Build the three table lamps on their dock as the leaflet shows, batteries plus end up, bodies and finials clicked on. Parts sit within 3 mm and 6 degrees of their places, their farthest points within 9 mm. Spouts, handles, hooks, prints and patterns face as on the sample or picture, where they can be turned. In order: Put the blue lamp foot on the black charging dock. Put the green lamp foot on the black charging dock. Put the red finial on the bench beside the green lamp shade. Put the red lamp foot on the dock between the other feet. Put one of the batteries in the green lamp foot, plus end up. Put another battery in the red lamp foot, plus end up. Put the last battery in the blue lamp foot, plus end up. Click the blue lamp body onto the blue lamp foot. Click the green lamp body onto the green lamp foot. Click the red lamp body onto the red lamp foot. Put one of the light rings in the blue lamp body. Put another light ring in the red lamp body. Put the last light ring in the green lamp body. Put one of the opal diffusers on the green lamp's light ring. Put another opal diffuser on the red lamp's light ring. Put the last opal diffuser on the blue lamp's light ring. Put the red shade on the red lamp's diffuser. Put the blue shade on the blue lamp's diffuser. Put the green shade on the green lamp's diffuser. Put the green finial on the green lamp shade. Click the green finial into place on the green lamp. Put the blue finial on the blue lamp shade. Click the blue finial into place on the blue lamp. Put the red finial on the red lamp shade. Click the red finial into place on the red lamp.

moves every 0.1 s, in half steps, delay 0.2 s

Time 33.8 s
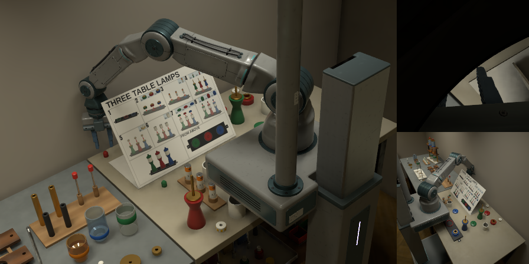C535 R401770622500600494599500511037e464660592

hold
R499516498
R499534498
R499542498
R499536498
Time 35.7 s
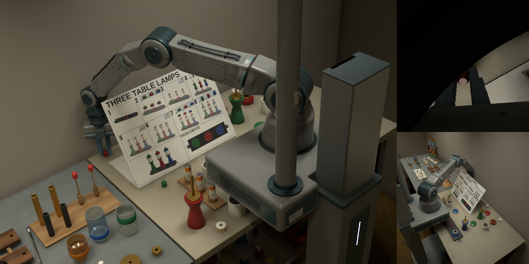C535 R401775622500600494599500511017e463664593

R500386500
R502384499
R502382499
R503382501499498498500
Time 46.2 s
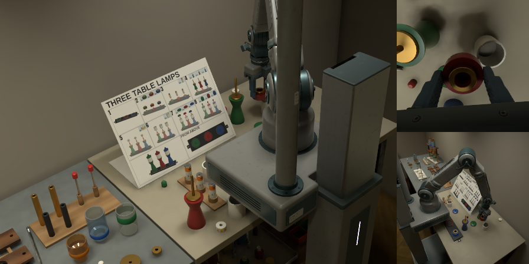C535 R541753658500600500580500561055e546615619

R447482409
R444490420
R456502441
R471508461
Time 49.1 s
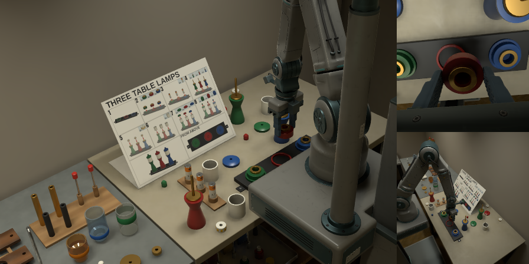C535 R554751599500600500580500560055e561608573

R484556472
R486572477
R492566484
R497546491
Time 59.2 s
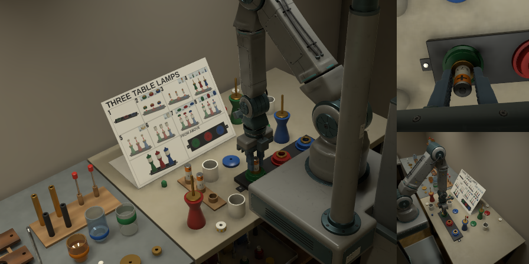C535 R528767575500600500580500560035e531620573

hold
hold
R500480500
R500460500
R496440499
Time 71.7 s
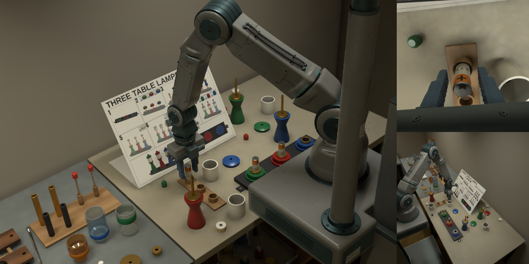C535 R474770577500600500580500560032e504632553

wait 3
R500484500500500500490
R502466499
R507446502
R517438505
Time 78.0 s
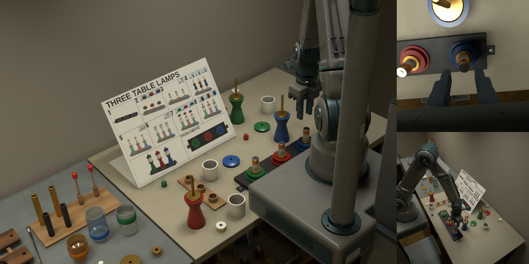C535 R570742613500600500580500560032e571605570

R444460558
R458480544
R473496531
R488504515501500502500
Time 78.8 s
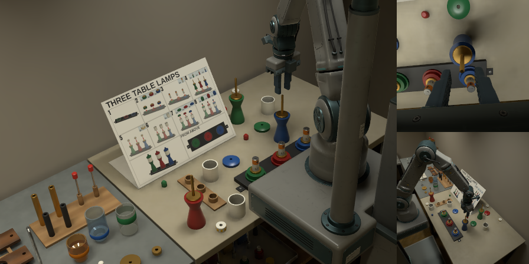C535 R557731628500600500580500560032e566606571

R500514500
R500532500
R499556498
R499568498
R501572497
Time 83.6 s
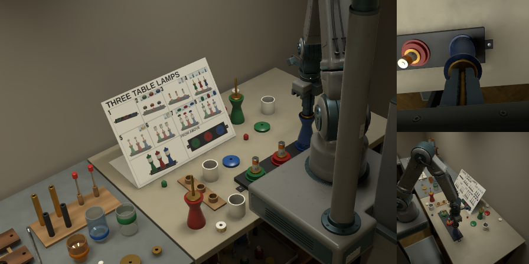C535 R574742610500600500580500560008e574605570

R500518500
R500524500
R502528499
R502530499
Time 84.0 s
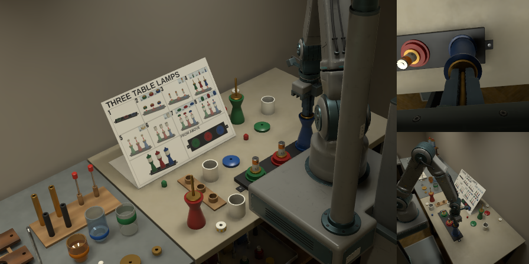C535 R574743610500600500580500560008e574606571

R502530499
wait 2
R502518499
R502508499
R502504499
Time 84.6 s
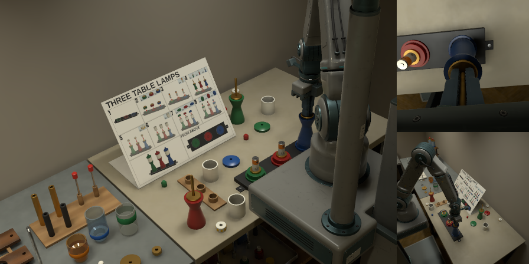C535 R574743610500600501580500560008e574606571

R502500499499500498521
hold
hold
hold
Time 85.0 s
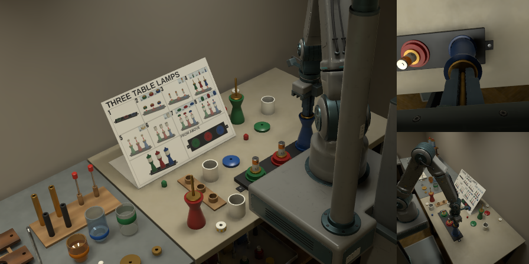C535 R574743610500600500580500560028e574606571

R500496500
R500478500
R500456500
R500426500
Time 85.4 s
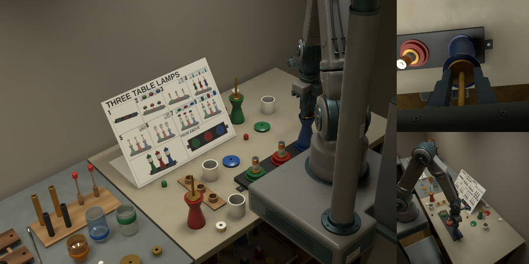C535 R574743610500600500580500560029e574605570

R498408501
R492416507
R481440517498500501503
R458472542
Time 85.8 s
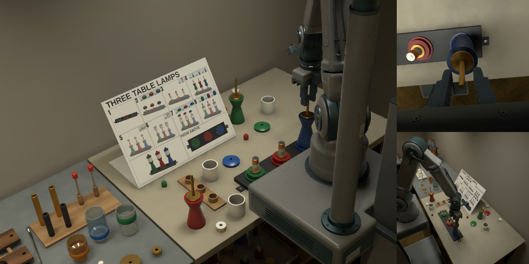C535 R574727610501600500580499560029e574598556

R434494566
R421508577
R416512581
R416512581
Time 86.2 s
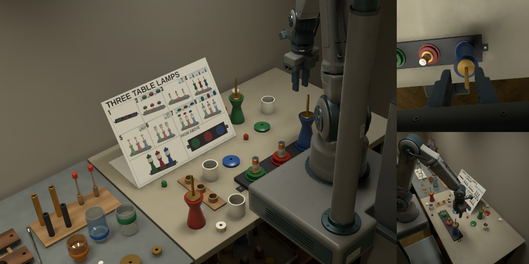C535 R564722619500600500580500560032e569600561

R414514581
R415514583
R415512583
R416512581
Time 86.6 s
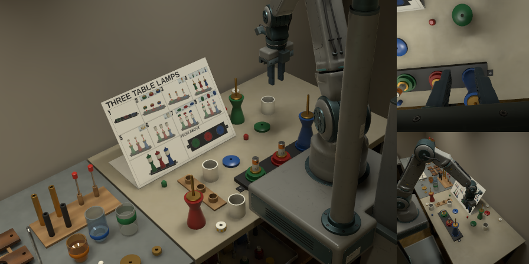C535 R547725636501600499580500560032e561609574

R416512581
R421514577501500502500
R427514570
R448518552
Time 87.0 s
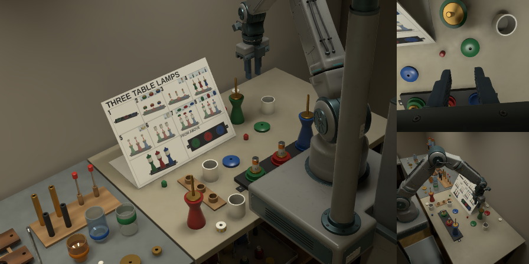C535 R530727653501600499580500560032e552621585

R467520533
R486516515
R496508506
hold
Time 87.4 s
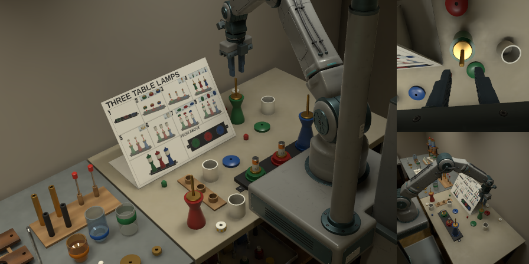C535 R521731662500600499580500560032e548629591

hold
R500500500
hold
R500502500
R500514500
R500530500
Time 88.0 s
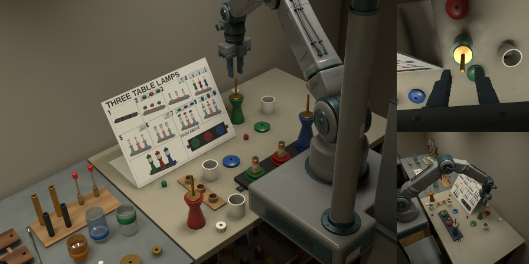C535 R520731663500600500580500560032e548629591

R502554499
R502570499
R502574499
R500564500
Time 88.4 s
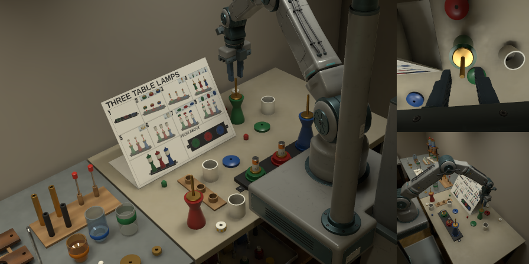C535 R520739663500600500580500560032e547634594

R500546500
R499530498
R500516500
R500508500
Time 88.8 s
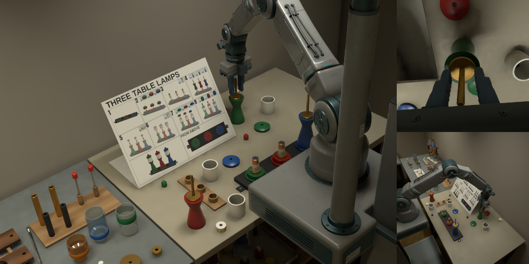C535 R521751663500600500580500560032e545639597

R500502500
hold
R500500500500500500468
hold
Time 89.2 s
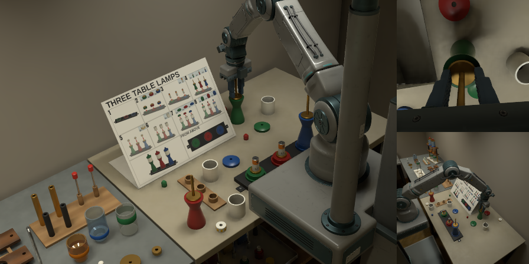C535 R520753663500600500580500560032e545640598

R500500500
hold
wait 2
R501482496
R504462488
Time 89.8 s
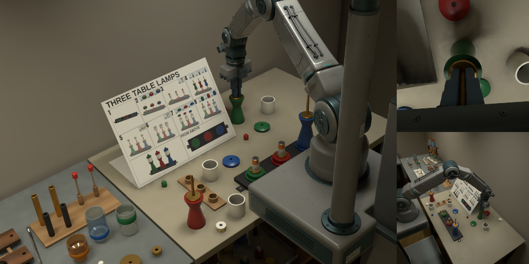C535 R520753663500600500580500560008e545640598

R511446464
R520442436
R524448413
R529458401
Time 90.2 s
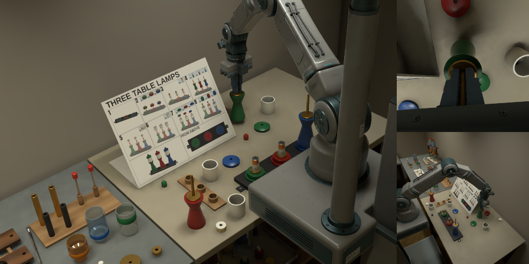C535 R522745658500600500580500560008e547630592

R529470395
R529474395
R523476392
R519476392
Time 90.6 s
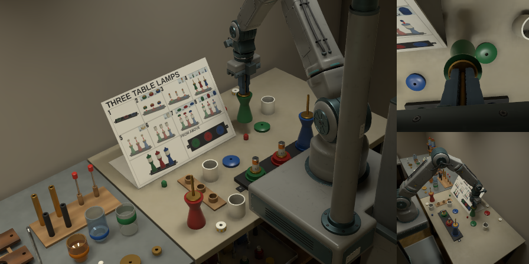C535 R527737638500600500580500560008e551615578

R513476392
R508476391
R502476391
R497474389499500498500
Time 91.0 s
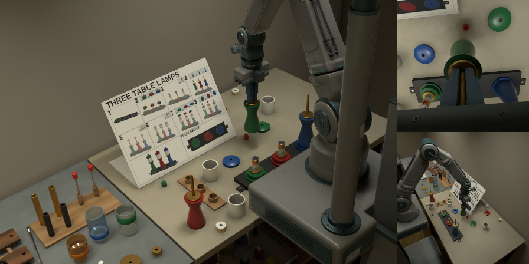C535 R531733616500600500580500560008e554604564

R493474390
R489476391
R490480400
R491486410
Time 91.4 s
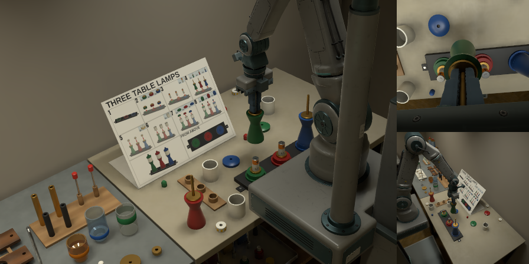C535 R530728593500600500580500560008e557596548

R494496434
R494504458
R496508482
R500506494
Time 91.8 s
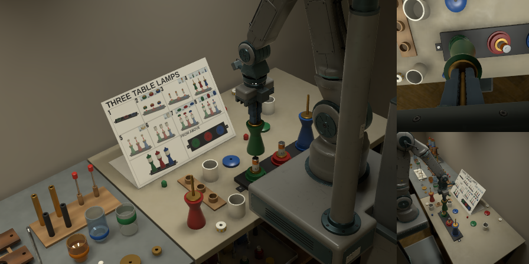C535 R528726577500600500580500560008e559594539

hold
R500500500
hold
hold
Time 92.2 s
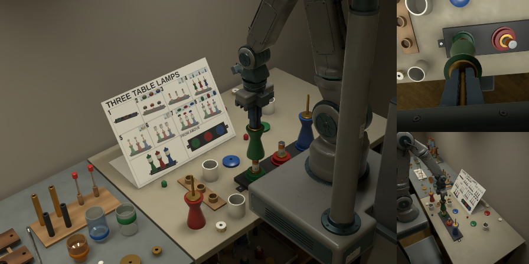C535 R528727575500600500580500560008e559594540

R501518502
R501538502
R499558503
R498564501
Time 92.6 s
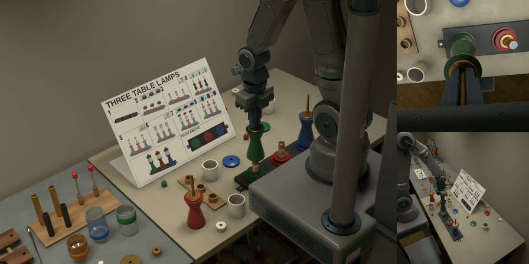C535 R528731575500600500580500560008e556595543

R502554499
R502534499
R500516500
R500508500
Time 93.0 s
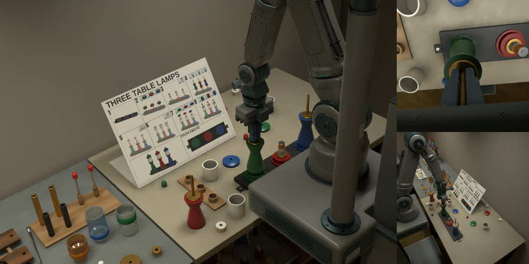C535 R528741576500600500580500560008e548600552

hold
hold
hold
R500506500
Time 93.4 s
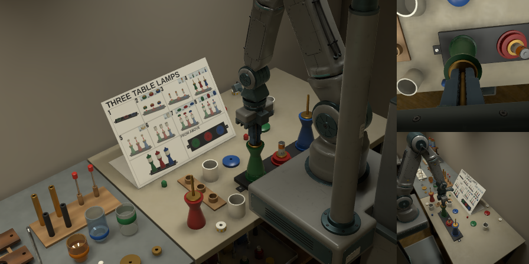C535 R528743576500600500580500560008e547601553

R500514500
R500520500
R500526500
R500530500
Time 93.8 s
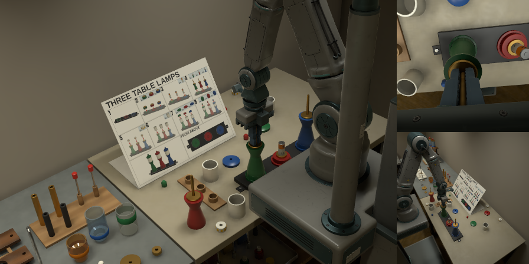C535 R528743575500600500580500560008e546601554

R500532500
hold
hold
R500520500
R500510500
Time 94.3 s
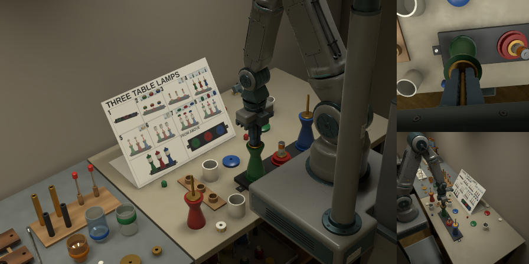C535 R528743575500600500580500560008e546602554

R500504500
R500500500500500500521
hold
R500498500
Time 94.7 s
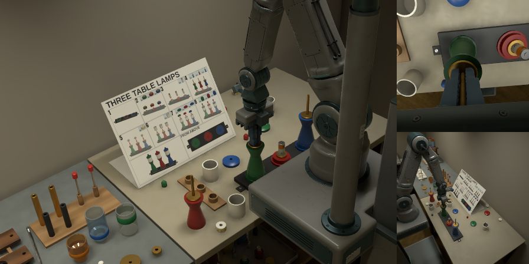C535 R528743576500600500580500560010e547602554

hold
R500496500
R500480500
R500456500
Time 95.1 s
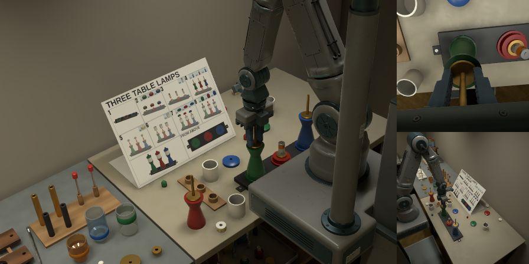C535 R528743575500600500580500560029e547601553

R500422500
R499402498
R490406491
R480428479498500501503
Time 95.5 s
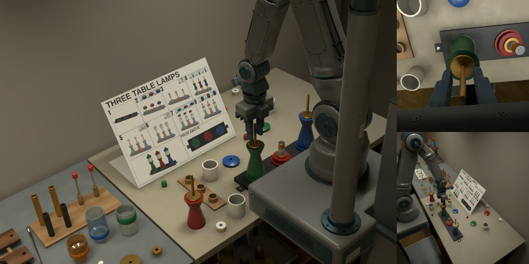C535 R527732576500600500580500560029e557595542

R454458459
R431482437
R416504424
R411516421
